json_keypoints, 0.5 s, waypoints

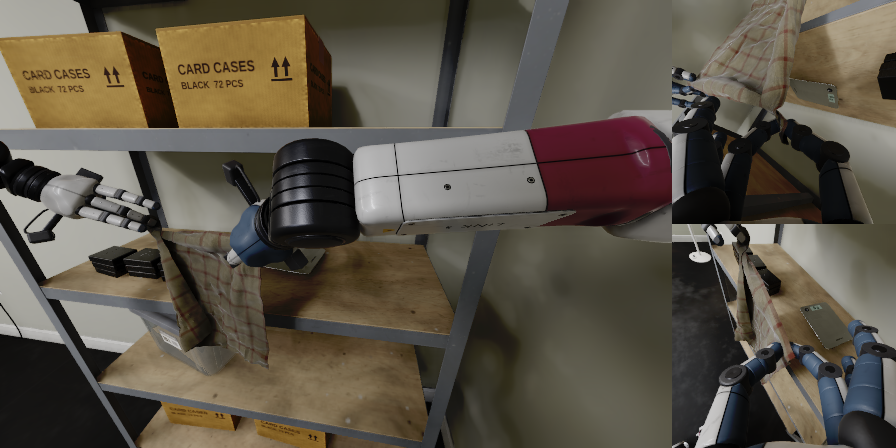R 454 261 1189, 47 70 -53, 88 -37 29, 0, tips 0 -9 146, 23 78 145, 0 8 148, -23 78 145. L 481 537 1189, 51 -65 -56, 48 76 -44, 0, tips 0 7 144, 23 -78 145, 0 -6 149, -23 -77 145. Camera 180 28 1363, 88 28 -38, 30 -95 0
{"right": {"points": [397.9, 176.4, 1252.8, 445.7, 264.7, 1186.2, 463.3, 257.2, 1192.0], "thumb": [0.0, -8.6, 146.2], "index": [23.0, 77.9, 144.9], "middle": [0.0, 7.9, 148.1], "ring": [-23.0, 77.9, 144.9]}, "left": {"points": [419.4, 615.1, 1256.7, 485.7, 544.7, 1185.0, 476.1, 529.5, 1193.7], "thumb": [0.0, 6.9, 144.3], "index": [23.0, -78.0, 145.2], "middle": [0.0, -6.4, 148.6], "ring": [-23.0, -77.4, 145.0]}}

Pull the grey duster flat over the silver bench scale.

{"right": {"points": [397.9, 176.2, 1252.9, 445.7, 264.4, 1186.3, 463.3, 257.0, 1192.1], "thumb": [0.0, 22.9, 125.4], "index": [23.0, 78.5, 144.5], "middle": [0.0, -38.0, 113.3], "ring": [-23.0, 78.5, 144.5]}, "left": {"points": [419.5, 615.1, 1256.8, 485.8, 544.7, 1185.0, 476.2, 529.5, 1193.8], "thumb": [0.0, -21.2, 125.9], "index": [23.0, -77.7, 145.3], "middle": [0.0, 38.9, 112.9], "ring": [-23.0, -78.1, 145.2]}}
